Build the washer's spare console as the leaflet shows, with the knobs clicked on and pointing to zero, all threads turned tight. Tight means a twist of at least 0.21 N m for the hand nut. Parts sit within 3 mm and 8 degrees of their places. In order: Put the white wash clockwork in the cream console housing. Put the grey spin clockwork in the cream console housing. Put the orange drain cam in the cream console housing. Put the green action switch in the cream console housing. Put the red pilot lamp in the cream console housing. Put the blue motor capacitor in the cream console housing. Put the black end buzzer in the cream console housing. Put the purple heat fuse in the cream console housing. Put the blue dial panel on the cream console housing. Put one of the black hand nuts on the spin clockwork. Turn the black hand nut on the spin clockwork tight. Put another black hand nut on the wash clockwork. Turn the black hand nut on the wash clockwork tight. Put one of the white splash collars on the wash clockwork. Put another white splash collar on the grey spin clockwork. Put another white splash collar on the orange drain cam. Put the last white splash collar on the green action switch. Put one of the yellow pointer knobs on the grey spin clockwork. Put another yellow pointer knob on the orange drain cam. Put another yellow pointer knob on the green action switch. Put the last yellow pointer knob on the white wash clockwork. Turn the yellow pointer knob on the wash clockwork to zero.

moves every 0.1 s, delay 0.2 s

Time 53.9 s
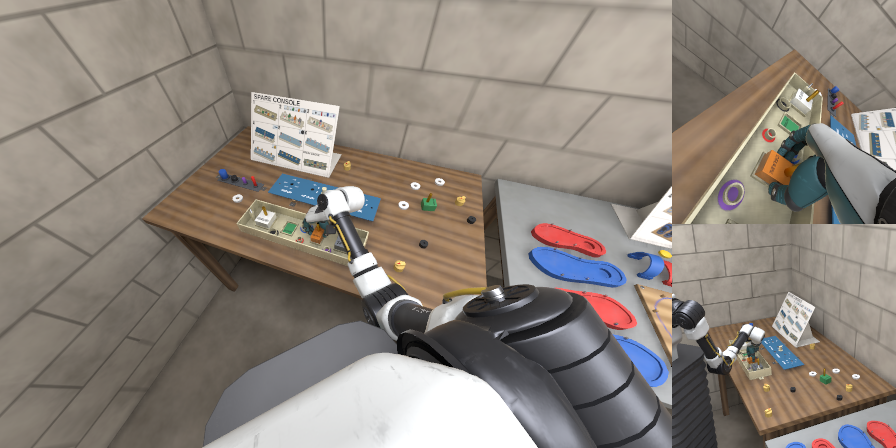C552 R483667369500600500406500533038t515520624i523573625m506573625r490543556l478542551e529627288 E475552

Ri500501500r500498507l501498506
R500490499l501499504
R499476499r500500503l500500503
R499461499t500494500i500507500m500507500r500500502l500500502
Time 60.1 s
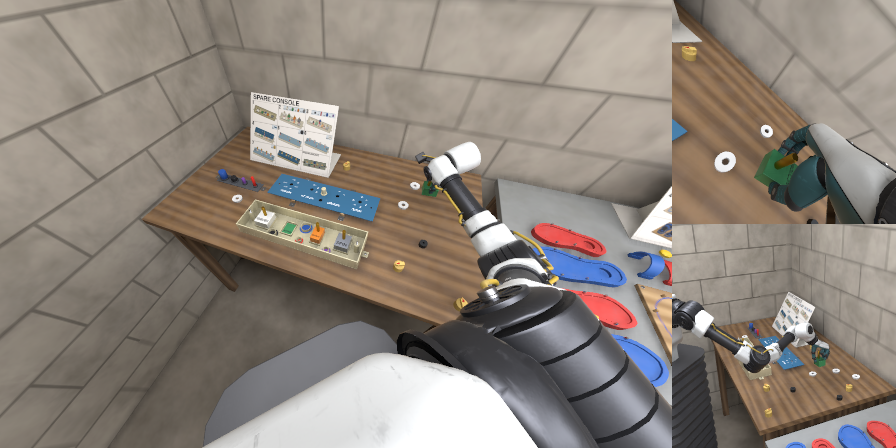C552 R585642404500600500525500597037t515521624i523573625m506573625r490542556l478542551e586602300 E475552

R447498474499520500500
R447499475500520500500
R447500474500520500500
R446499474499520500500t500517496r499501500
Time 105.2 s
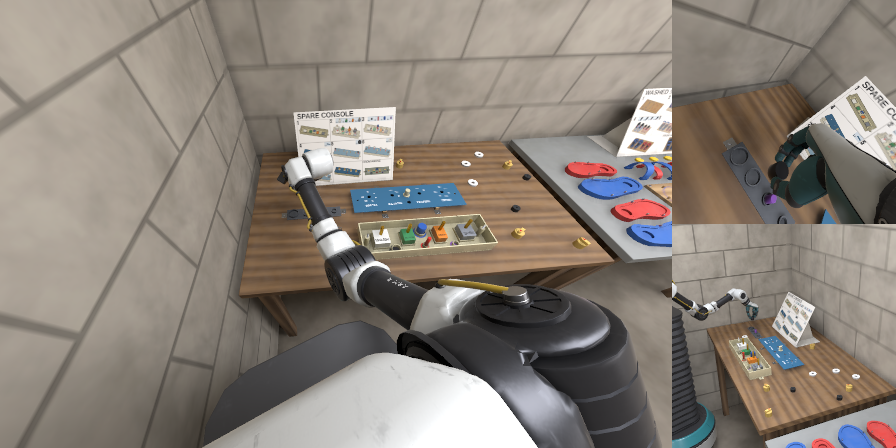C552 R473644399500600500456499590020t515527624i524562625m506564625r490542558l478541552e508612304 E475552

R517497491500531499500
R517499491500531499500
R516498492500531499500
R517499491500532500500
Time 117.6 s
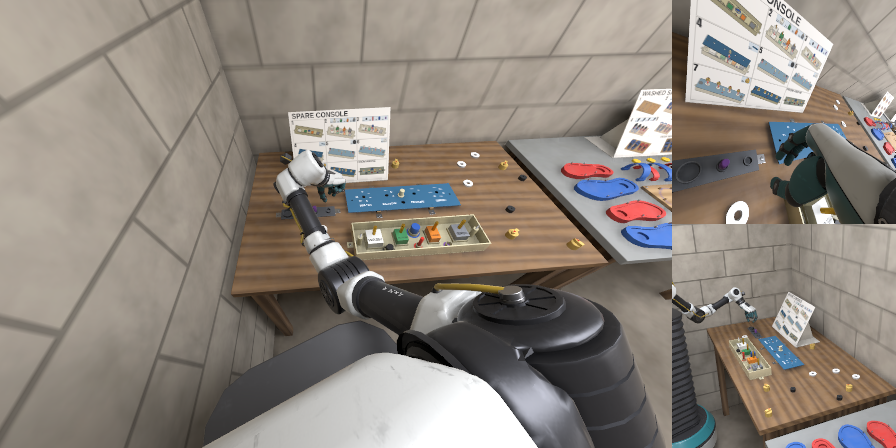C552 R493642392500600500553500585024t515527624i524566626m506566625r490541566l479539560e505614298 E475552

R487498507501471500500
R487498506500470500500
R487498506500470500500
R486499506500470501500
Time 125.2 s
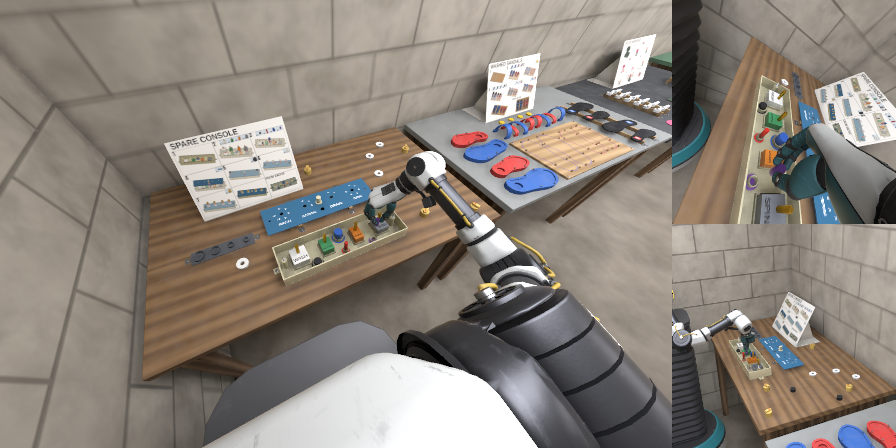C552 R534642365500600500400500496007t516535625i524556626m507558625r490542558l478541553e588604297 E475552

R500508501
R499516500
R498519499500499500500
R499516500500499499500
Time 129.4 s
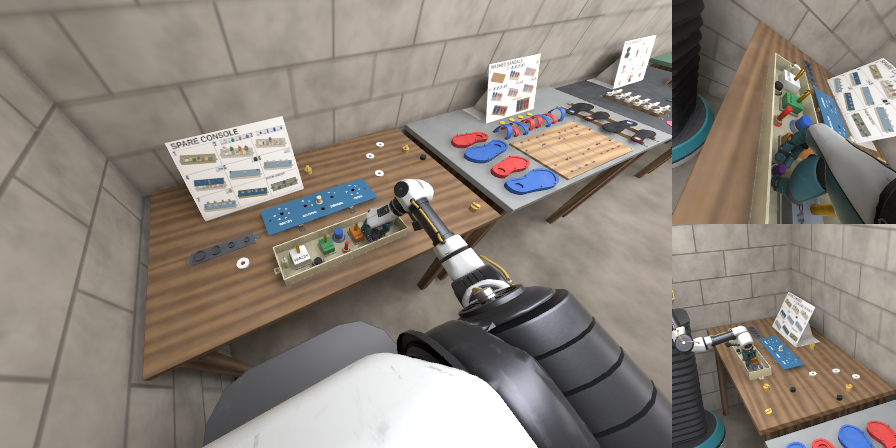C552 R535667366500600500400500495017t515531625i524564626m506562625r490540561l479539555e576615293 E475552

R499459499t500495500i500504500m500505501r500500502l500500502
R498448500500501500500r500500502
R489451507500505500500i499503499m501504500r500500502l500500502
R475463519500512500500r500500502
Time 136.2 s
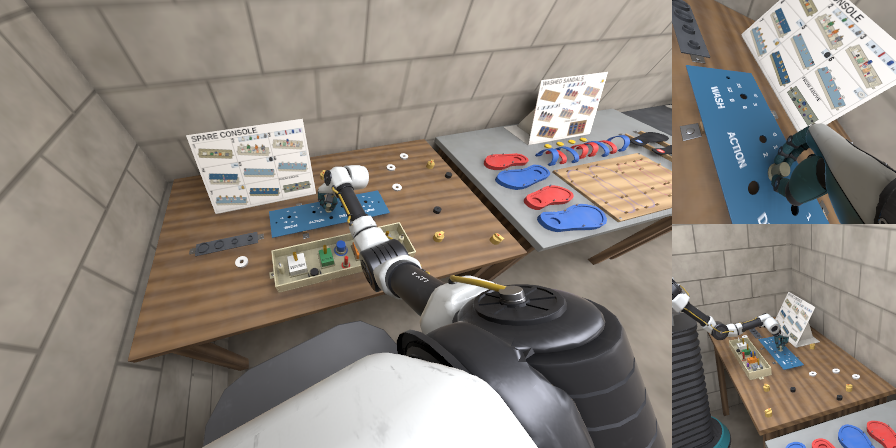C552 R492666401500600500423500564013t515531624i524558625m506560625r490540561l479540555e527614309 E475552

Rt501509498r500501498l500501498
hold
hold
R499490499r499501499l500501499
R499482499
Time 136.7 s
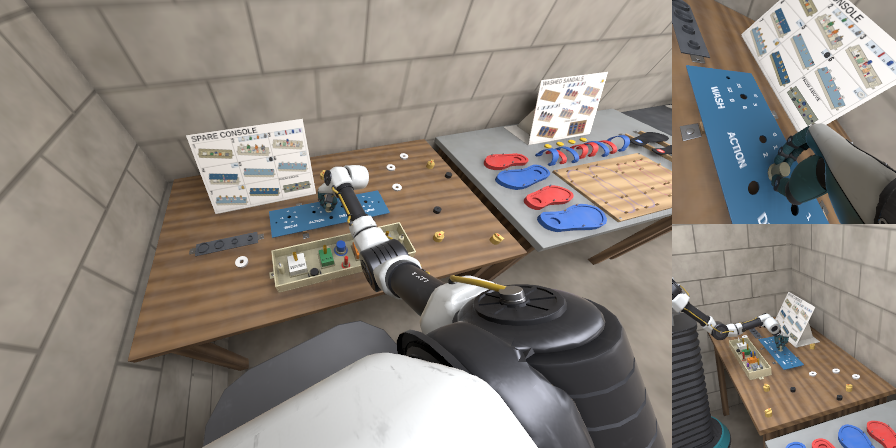C552 R492666401500600500423500564013t515531624i524558625m506560625r490541558l479541552e527614309 E475552

R500474499
R500469498r500501499
R500459495t500511497
R501452490t500512496i499495498m500494498r500501499
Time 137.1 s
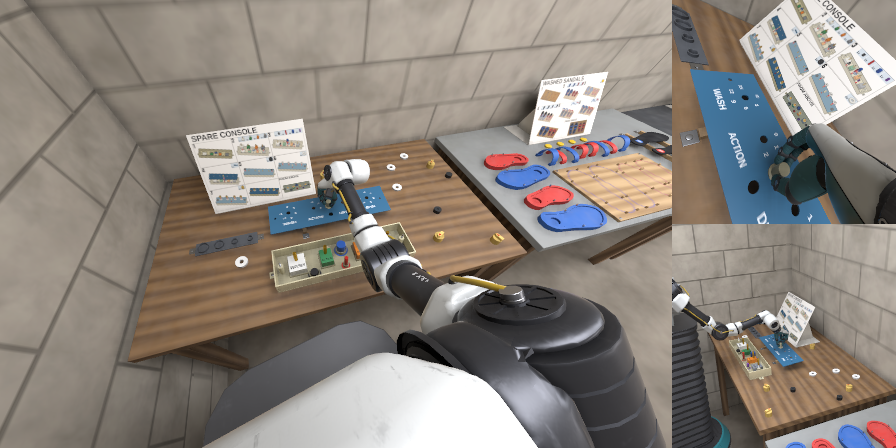C552 R492659401500600500423500564013t515531624i524558625m506560625r490542557l478542551e528614309 E475552

R506461474t501513496i499494498
R511476457m500493497
R514490446
R513495446
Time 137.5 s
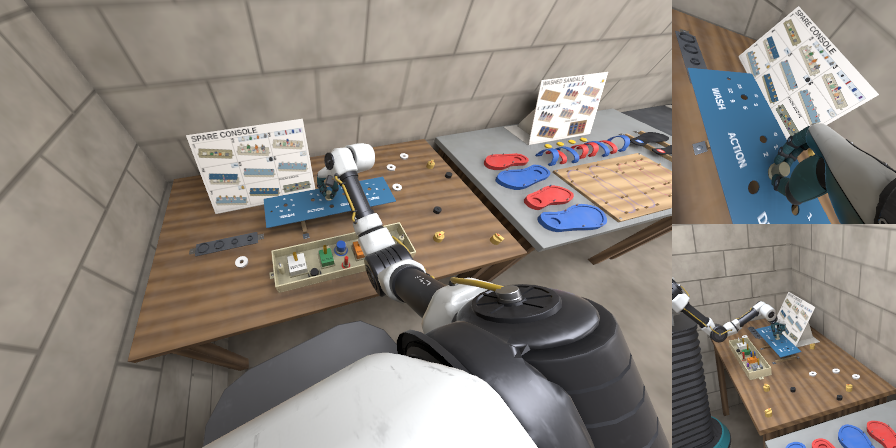C552 R494644393500600501423500564012t515532624i524558625m506560625r490543556l478542551e530616307 E475552

R510499453499499500500
R507499465
R504499480
hold
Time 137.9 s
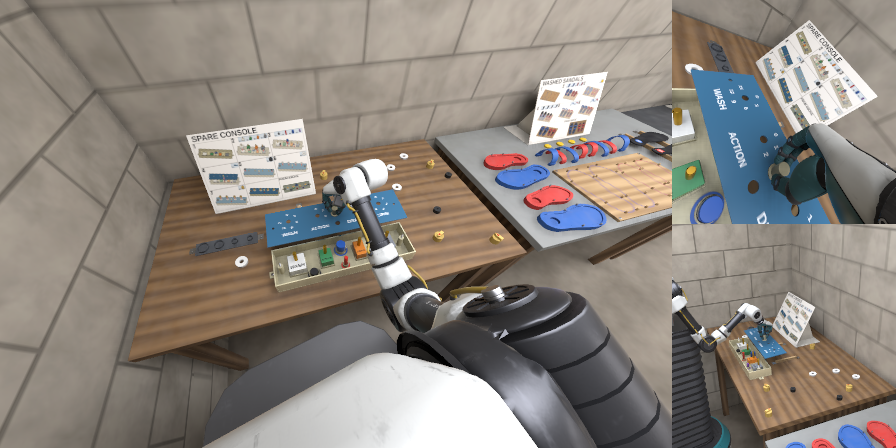C552 R499642374500600501423499564012t516531624i524558625m506559625r490543556l478542551e539626292 E475552

hold
R499498499
hold
hold
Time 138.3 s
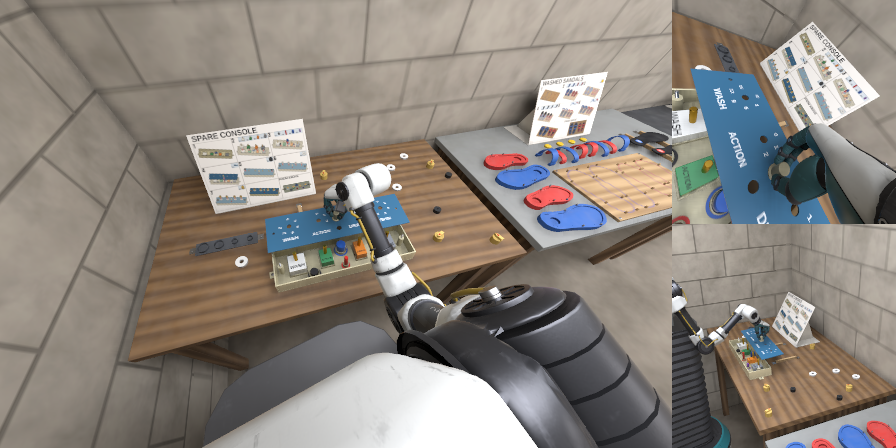C552 R500642371500600500423500564012t516531624i524558625m506559625r490543556l478542551e541627289 E475552

hold
hold
hold
hold
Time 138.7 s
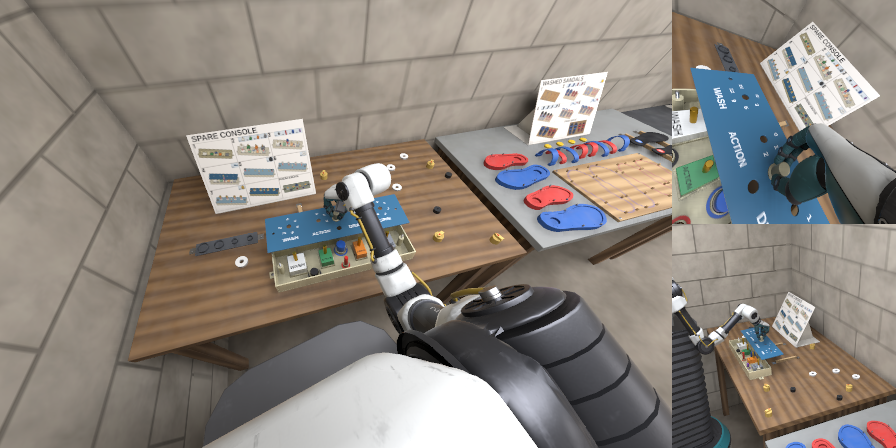C552 R500642371500600500423500564012t516531624i524558625m506559625r490543556l478542551e541627289 E475552

hold
R502498489499500500500
R506498478
R509498467498499500500
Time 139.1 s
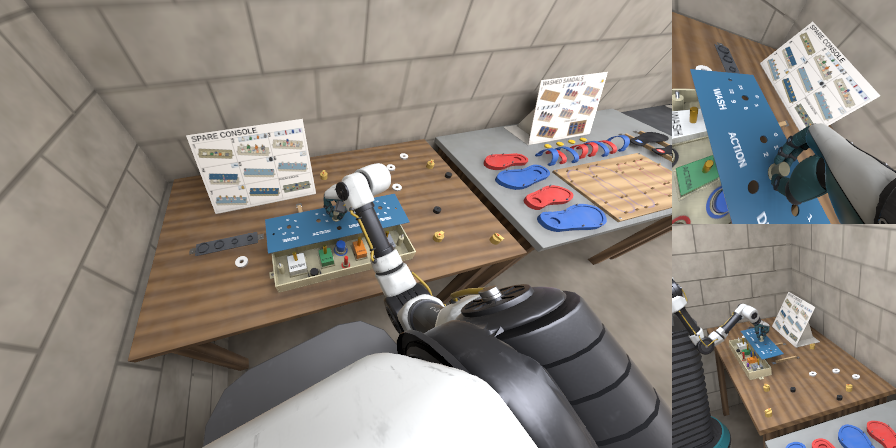C552 R500642370500600500423500564012t516532624i524558625m506559625r490543556l478542551e541627289 E475552

R510498463497499500500
R509500464497499500500
R507503470498499500500
R504508482
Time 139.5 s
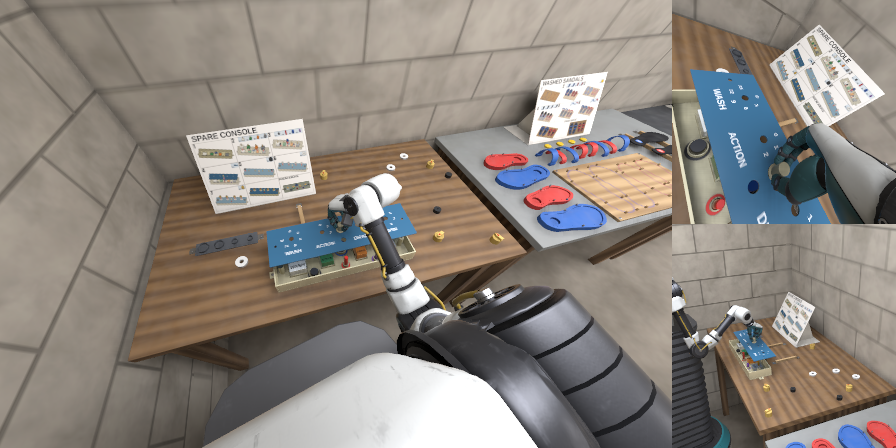C552 R503642359500600497422502563012t516531624i524558625m506559625r490543556l478542551e548630281 E475552

R501510493t500513496i499495499
R499507498
hold
R499499500
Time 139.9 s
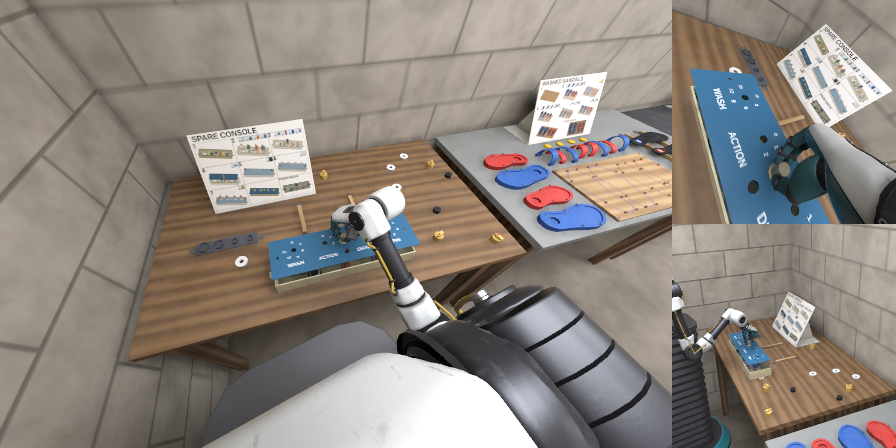C552 R505646351500600496422502562012t516532624i524558625m506560625r490543556l478542551e552631274 E475552

hold
hold
hold
hold
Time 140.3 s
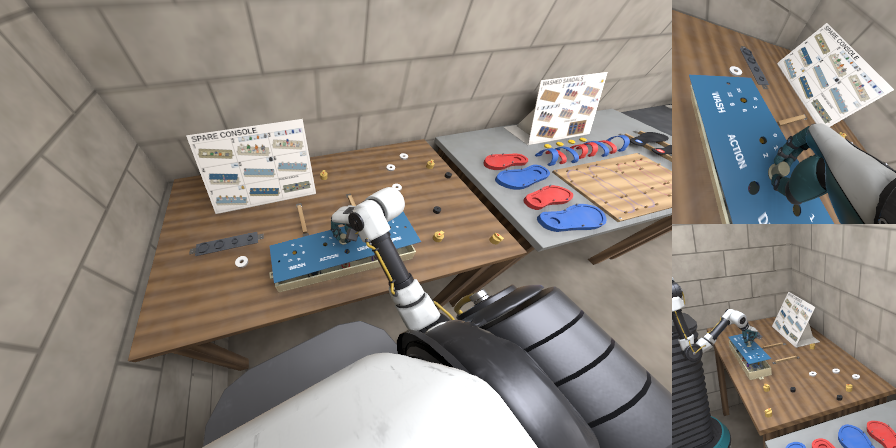C552 R506647351500600496422503562012t515532624i524558625m506560625r490543556l478542551e552631273 E475552

R498498500
hold
hold
hold
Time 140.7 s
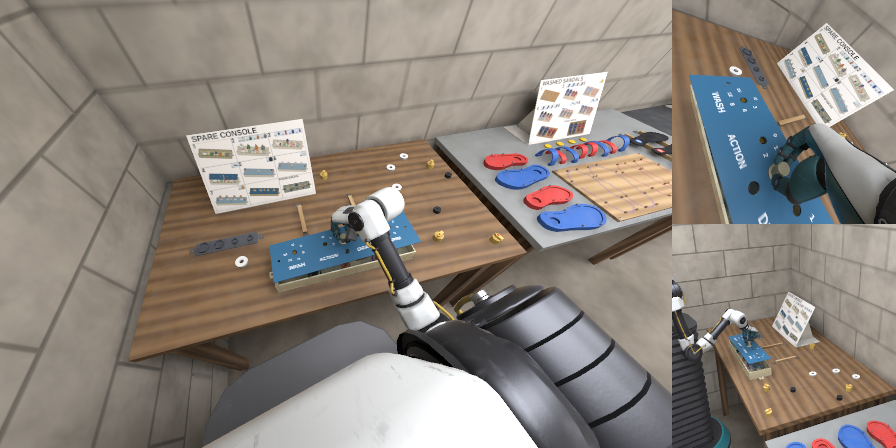C552 R505647351500600496422502562012t515532624i524558625m506560625r490543556l478542551e552631273 E475552

hold
hold
hold
hold
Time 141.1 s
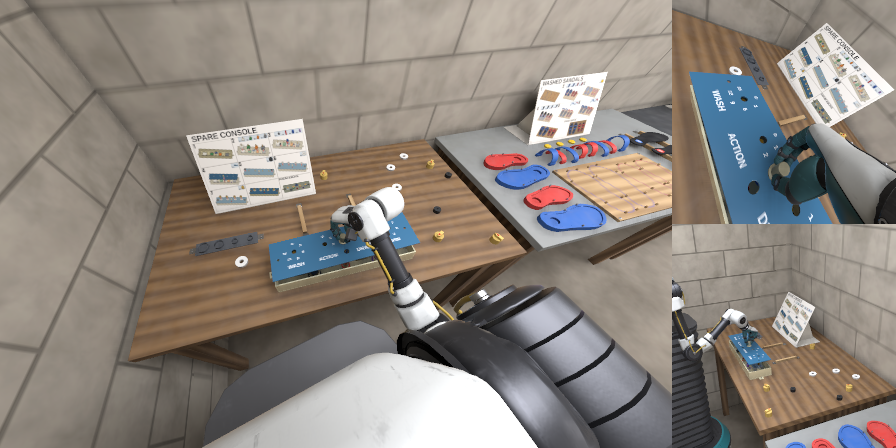C552 R505647351500600496422503562012t516532624i524558625m506560625r490543556l478542551e552631273 E475552

hold
R500499499499500500500
R500500499499500502500
R500501499
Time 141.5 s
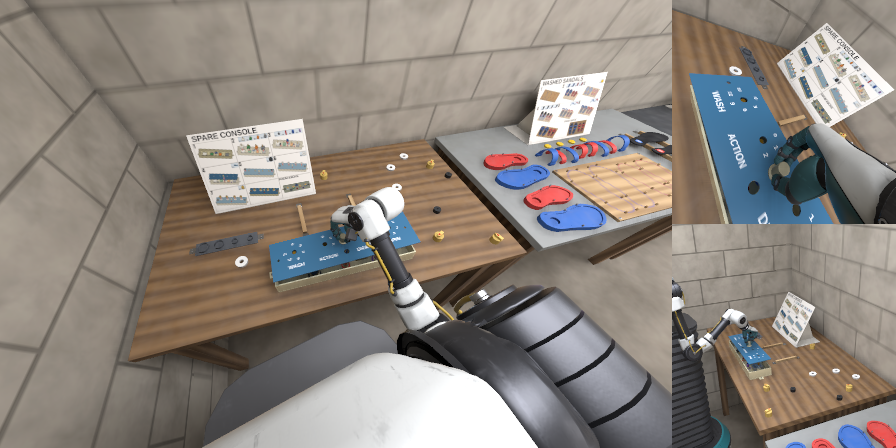C552 R505647351500600495422503562012t516532624i524558625m506560625r490543556l478542551e552631273 E475552

R500502499499500502500
R499502499
R499503499
R499503499
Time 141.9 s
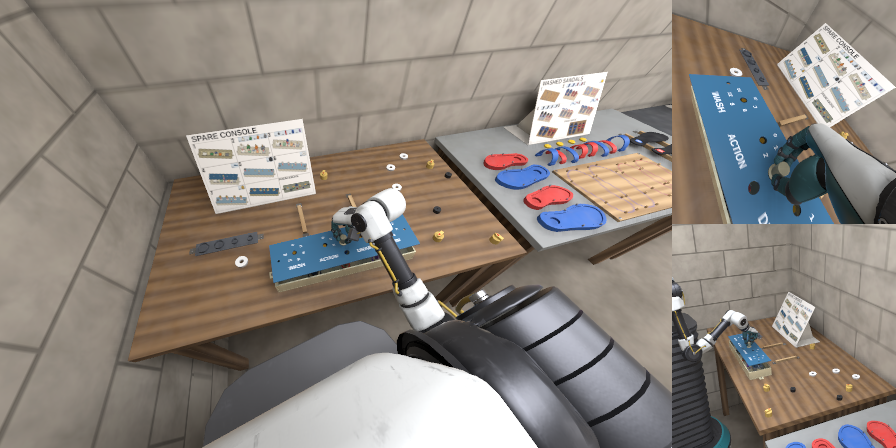C552 R506648351497600494422502562012t515532624i524558625m506560625r490543556l478542551e555631273 E475552

R499503499
R499503499
R499504499
R499504499
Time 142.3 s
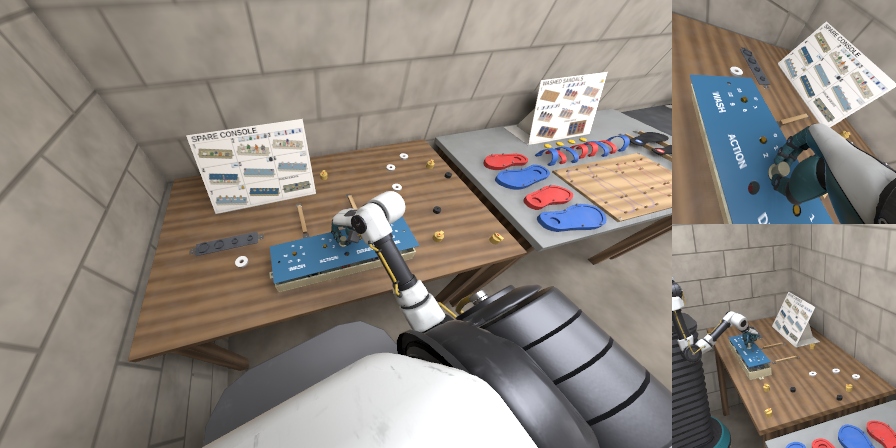C552 R506650351497600494422501562012t516532624i524558625m506560625r490543556l478542551e555631272 E475552

R499503499
R499503499
R499503500
R499504500
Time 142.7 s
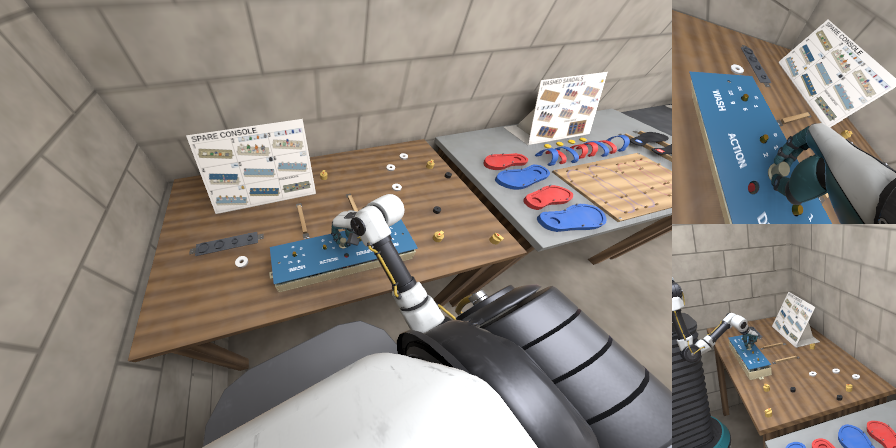C552 R505653351497600494422501562012t516532624i524558625m506560625r490543556l478542551e555631271 E475552

R499504499
R499504499
R499503499
R499503499
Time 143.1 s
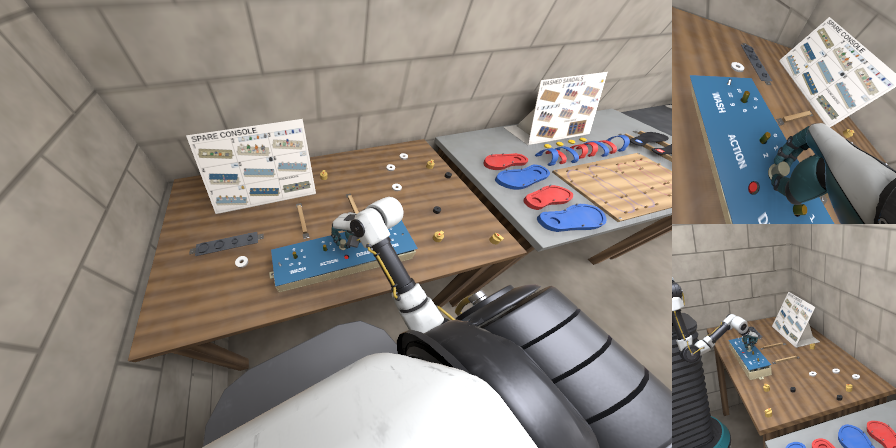C552 R505655351497600494422501562012t516532624i524558625m506560625r490543556l478542551e554632270 E475552

R499503499
R499502500
hold
Ri499495498m499494498
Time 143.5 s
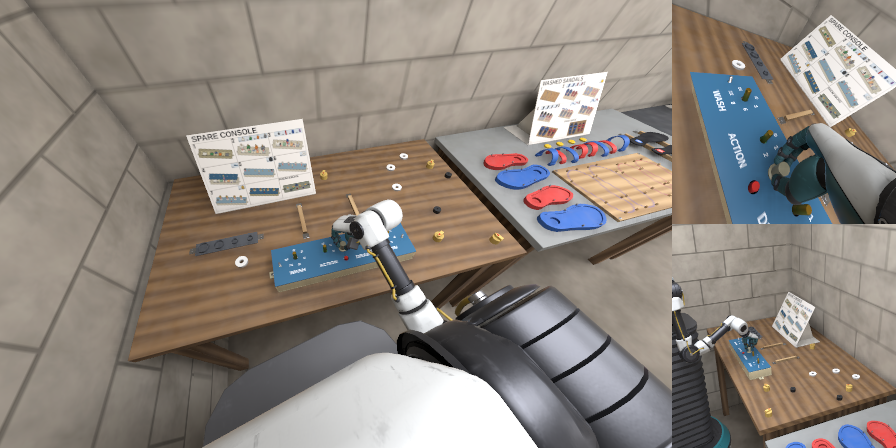C552 R505657351497600494422501562012t516532624i524558625m506559625r490543556l478542551e554632269 E475552

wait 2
Rt500507498i500498499m500497499
R500498500t501500500i500500501m501500500
R500497500t500498500i500502500m501502500
Rt500496500i500504500m500504500
Rt500496500i500504500m500504500
Rt500497500i500503500m500503500
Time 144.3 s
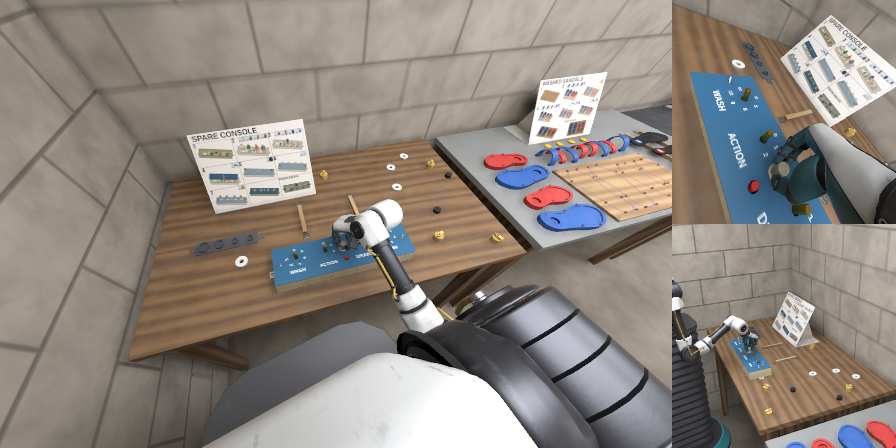C552 R506657351497600494422501562015t516530624i524559626m506561626r490543556l478542551e554632270 E475552

Rt499500500i500504500m500502500r500500503l500499504
Rm500502500r500499504l500499503
Rr500498507l501498506
R499491499t500493500i500509500m500508500r500499504l500499503
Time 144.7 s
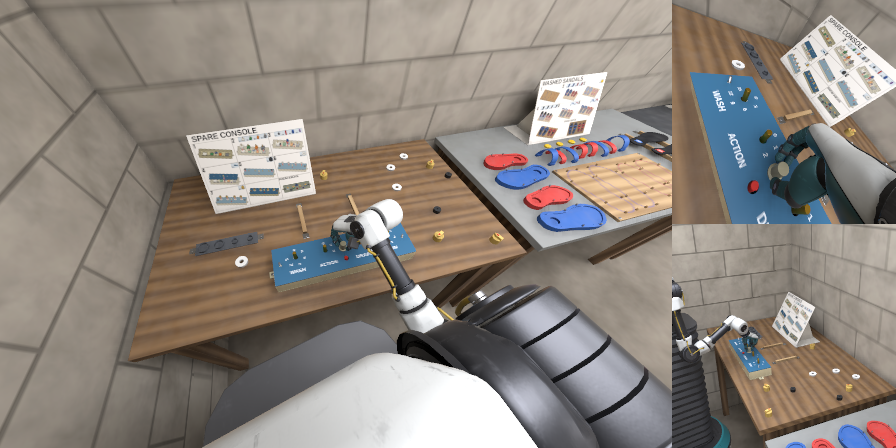C552 R506657351497600494422501562022t516527624i524564626m506565625r490543557l478541552e554632270 E475552

R499478499r500501503l500500503
R504468505501501500500r500500502l500500502
R514465513501502500500m500502500r500500502
R526472523501504499500t500499500
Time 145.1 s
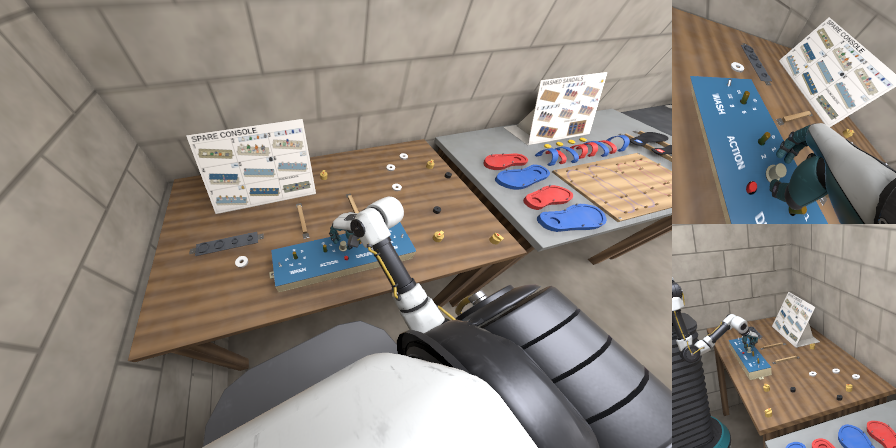C552 R506653351497600494422501562034t515522624i524572626m506572625r490541563l478540557e555631271 E475552

R534485530501505499500r500499501l501500501
R538496534500505500500r500499501
R540499535501505500500
R539498535502506499500r500500501
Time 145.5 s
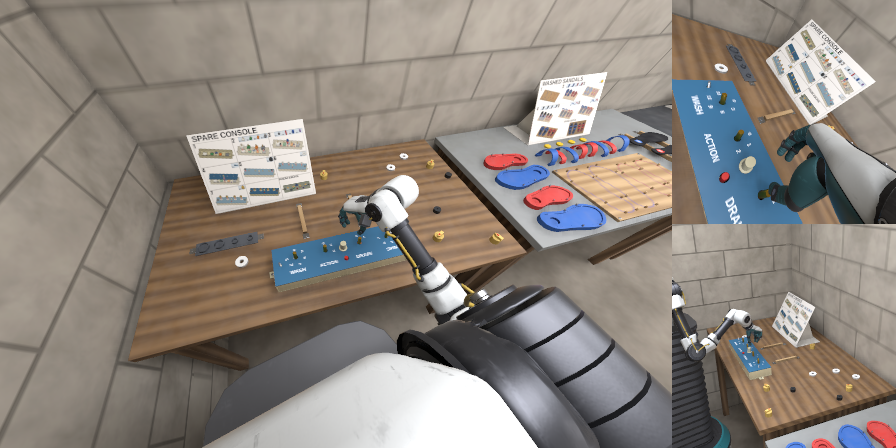C552 R515642359497600496425501566038t515520624i524574626m506574625r490541565l478539559e570623282 E475552

R538498535502506499500
R538498535501505499500
R539498535501505499500
R539498535502506499500
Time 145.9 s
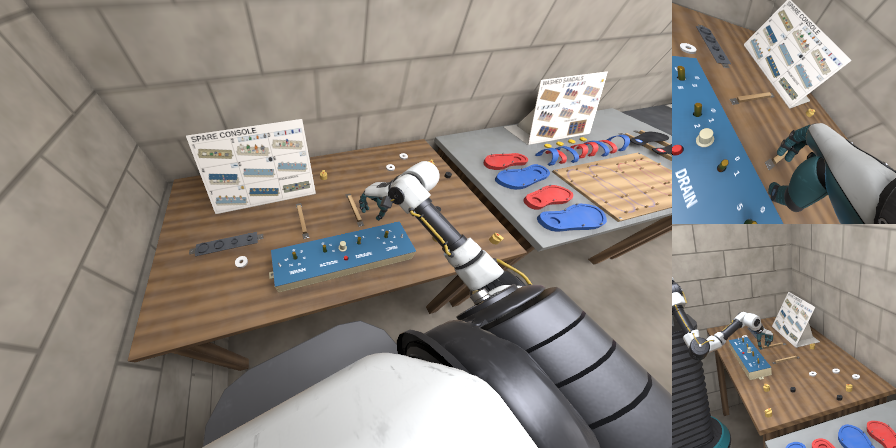C552 R530642372498600497430501571039t515520624i524574626m506574625r490540566l479539559e585611289 E475552

R540499535502506499500
R539498535502505499500
R537498534502505499500
R533498530501505499500
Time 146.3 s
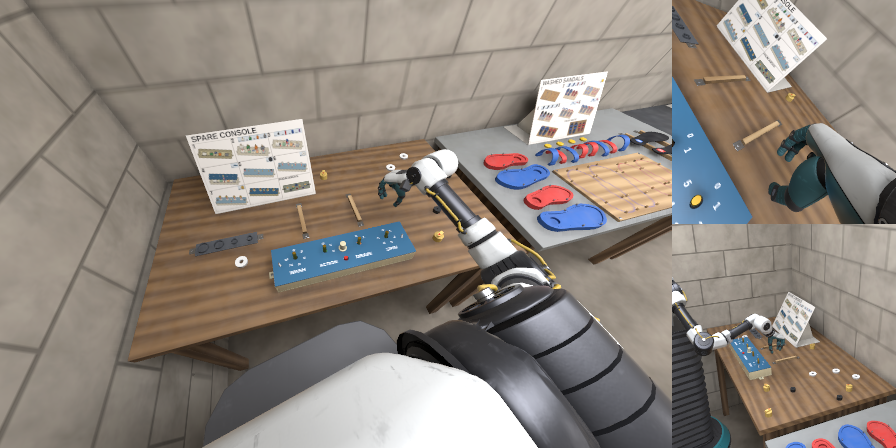C552 R549642390498600498436500577039t515520624i524574626m506574625r490540566l479540559e588604296 E475552

R526499523501504499500
R517499514501503499500
R507498506
hold
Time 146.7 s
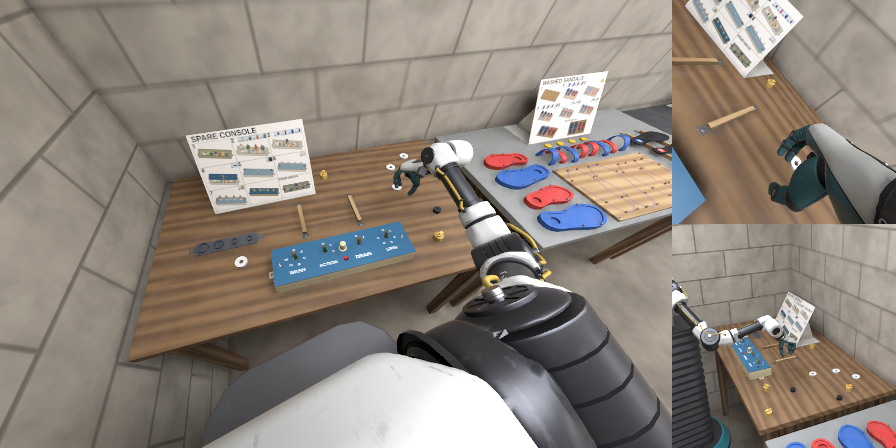C552 R563642402499600500442500581039t515520624i524574626m506574625r490540566l479540559e583600304 E475552

hold
hold
hold
hold
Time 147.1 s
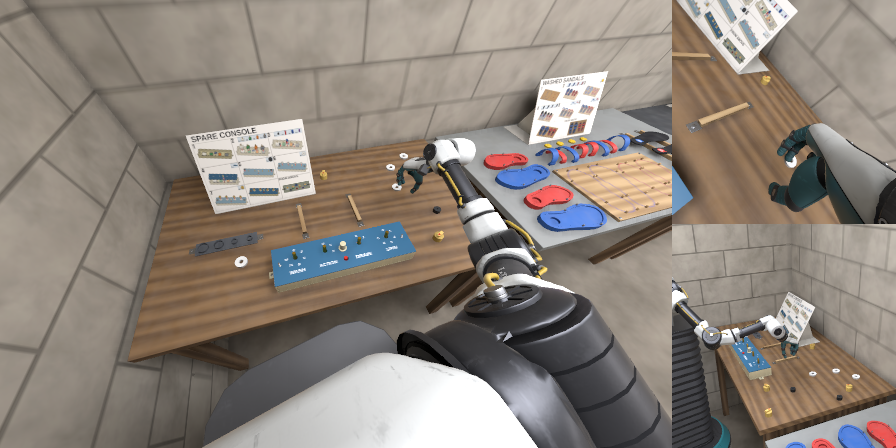C552 R565642404499600500443500582039t515520624i524574626m506574625r490540566l479540559e582600306 E475552

B499499500
B497496502
R500498498 B493492504
B489487506
B486483508
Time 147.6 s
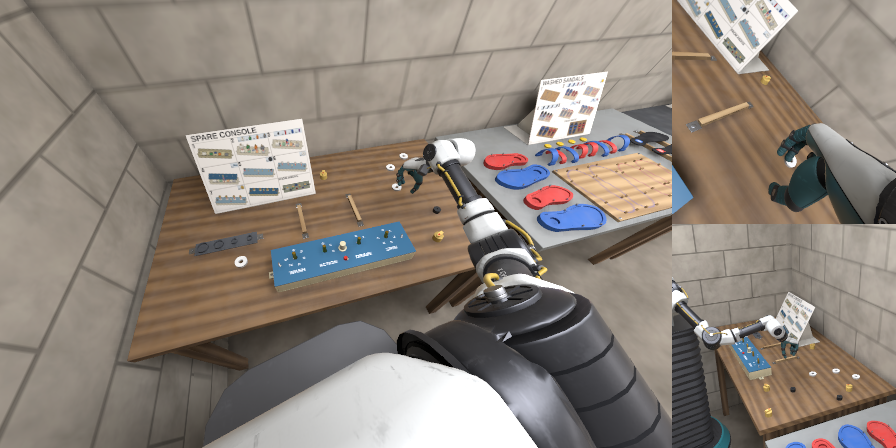C552 R565642404500600500443500582039t515520624i524574626m506574625r490540566l479540559e583600306 E475552

B483480509
B481476511
B478473512
B476471513
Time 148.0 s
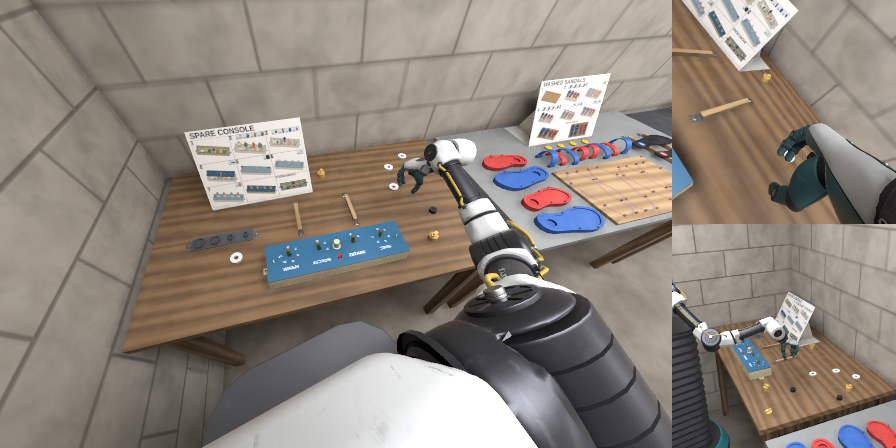C552 R566642404500600500443500582039t515520624i524574626m506574625r490540566l479540559e583600305 E475552

B475470514
B474469515
B473467516
B473467515
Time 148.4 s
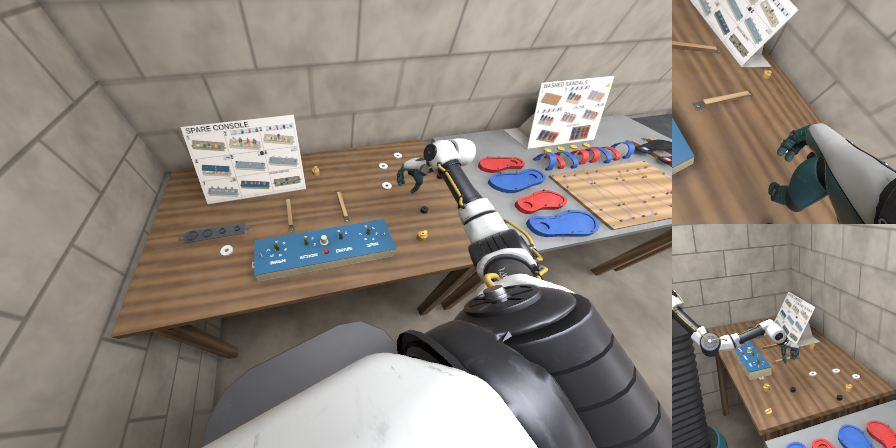C552 R565642404499600500443500582039t515520624i524574626m506574625r490540566l479540559e583600306 E475552

B473467515
B474469514
B476470514
B478473513
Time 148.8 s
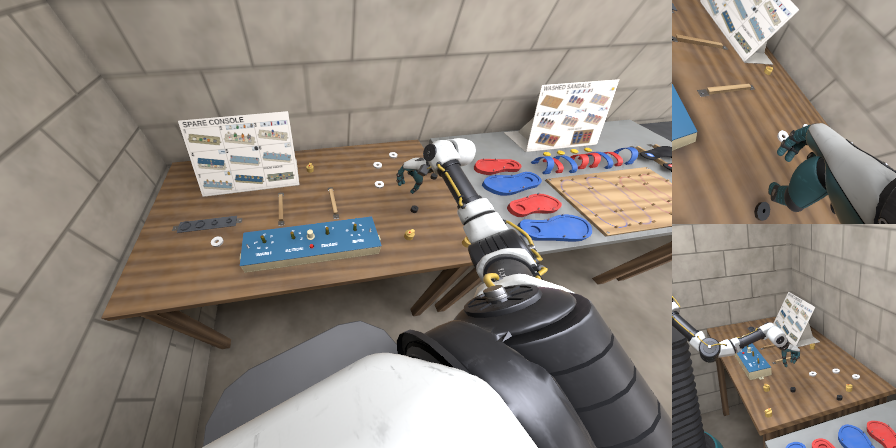C552 R565642404499600500443500582039t515520624i524574626m506574625r490540566l479540559e582600306 E475552

B480476511
B482479510
B486482508
B489486506
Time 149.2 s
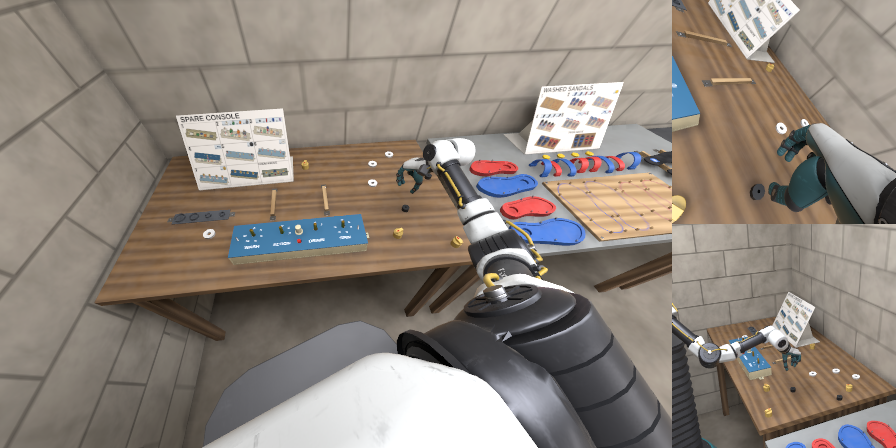C552 R565642404499600500443499582039t515520624i524574626m506574625r490540566l479540559e583600306 E475552

B492491505
B495495503
hold
hold
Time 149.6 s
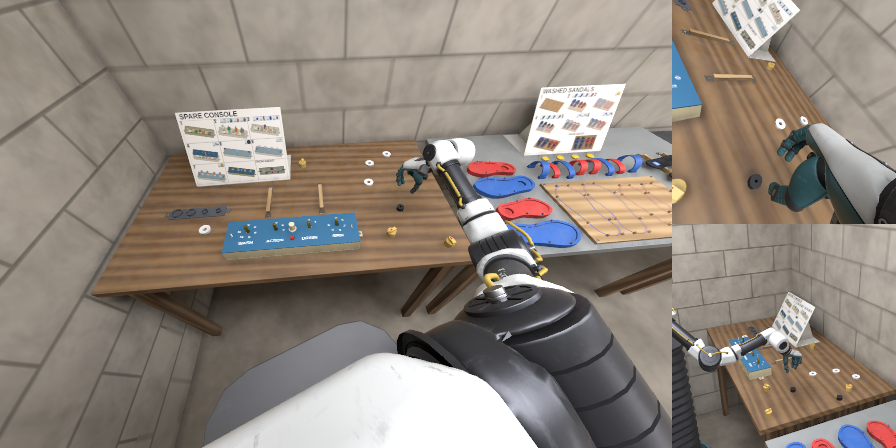C552 R564642404499600500443499582039t515520624i524574626m506574625r490540566l479540559e581600306 E475552

hold
hold
hold
hold
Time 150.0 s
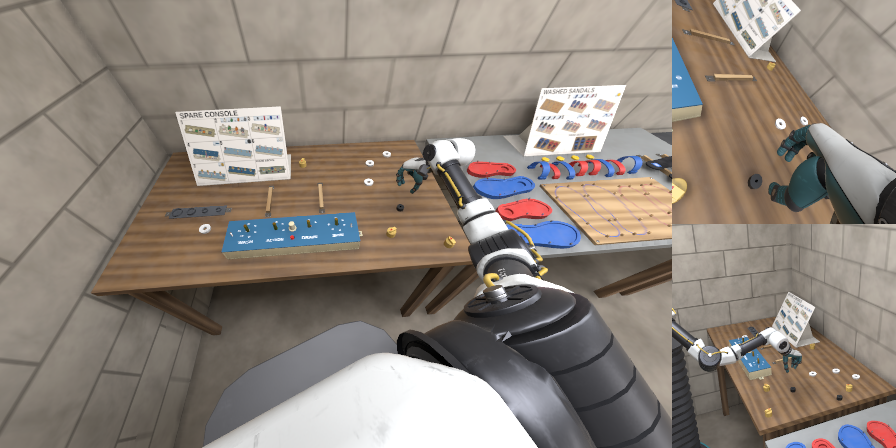C552 R565642404500600500443500582039t515520624i524574626m506574625r490540566l479540559e583600306 E475552

hold
hold
R499510500
R500521501
